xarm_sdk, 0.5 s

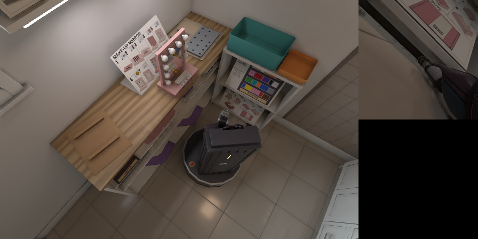R 351 -474 -40, 40 -33 -85, 66 -54 52, 25, tips 47 87 63, 23 121 81, 3 128 85, -15 122 82, -33 101 74. Base. Camera -403 258 1817, 43 0 -90, -7 -100 -4
arm.set_servo_cartesian([350.7, -474.4, -39.5, 148.6, 0.0, 50.7])
arm.set_gripper_position(264)
arm.move_thumb(47.0, 87.1, 62.7)
arm.move_index(22.7, 121.0, 81.0)
arm.move_middle(3.4, 128.5, 85.3)
arm.move_ring(-14.6, 121.6, 82.1)
arm.move_little(-32.9, 101.4, 74.0)
base.move(0.0, 0.0, 0.0)

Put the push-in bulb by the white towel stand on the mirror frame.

arm.set_servo_cartesian([352.3, -470.3, -40.8, 147.8, 0.1, 50.0])
arm.set_gripper_position(260)
arm.move_thumb(47.4, 87.2, 61.9)
arm.move_index(22.8, 120.7, 81.3)
arm.move_ring(-14.5, 121.3, 82.5)
arm.move_little(-34.0, 103.9, 70.3)
